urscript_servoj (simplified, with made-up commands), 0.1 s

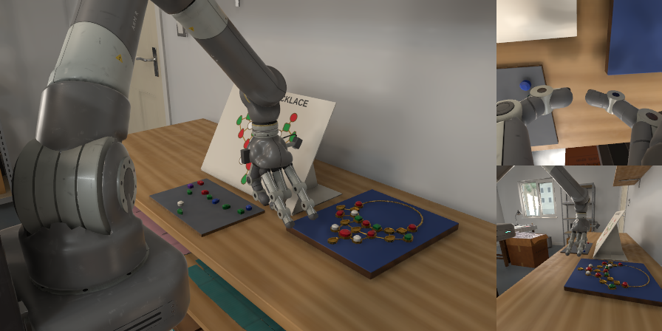R joints -48 39 -32 106 11 50 89, 549 184 851, 0 -7 -100, -16 -98 6, 15, tips 0 -21 158, 30 125 157, 0 18 160, -30 122 160. Torso joints 726. Camera -102 -517 1324, 60 71 -36, 76 -65 -3
servoj([-0.8350, 0.6822, -0.5625, 1.8575, 0.1891, 0.8801, 1.5598])
rq_move(230)
set_thumb([0.000, -0.021, 0.158])
set_index([0.030, 0.125, 0.157])
set_middle([0.000, 0.018, 0.160])
set_ring([-0.030, 0.122, 0.160])
set_torso([0.726])

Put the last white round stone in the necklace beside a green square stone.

servoj([-0.9579, 0.6877, -0.5716, 1.8589, 0.1987, 0.9014, 1.6961])
set_index([0.030, 0.124, 0.158])
set_middle([0.000, 0.017, 0.160])
set_ring([-0.030, 0.125, 0.156])
